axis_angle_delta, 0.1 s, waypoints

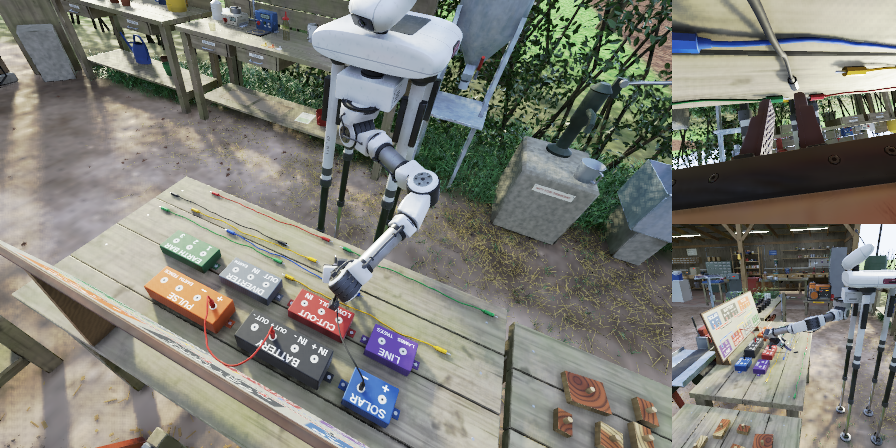R 626 138 52, -69 -30 -66, 40 -91 -1, 22. Base. Camera 1208 311 854, -67 -24 -71, -42 90 9

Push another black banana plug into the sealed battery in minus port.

position: -3.8 -2.8 -3.4; rotation: -0.10 -0.30 0.95 1.7
base: 0.0 0.0 0.0
